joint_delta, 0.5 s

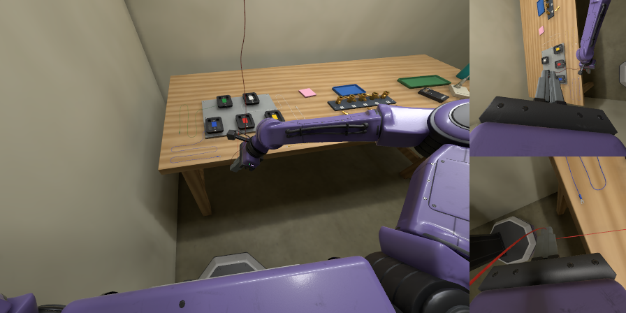R joints 119 43 55 117 -53 -47 170, 452 -50 42, 8 49 -87, 99 -16 0, 0. L joints 154 12 95 57 -21 -109 164, 401 -35 603, 55 -47 -69, -69 21 -69, 3. Torso joints 629. Camera 125 -10 537, 61 -8 -79, -12 -99 0

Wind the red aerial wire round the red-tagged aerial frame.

R499500502501504498498501 L501501500501500500501497
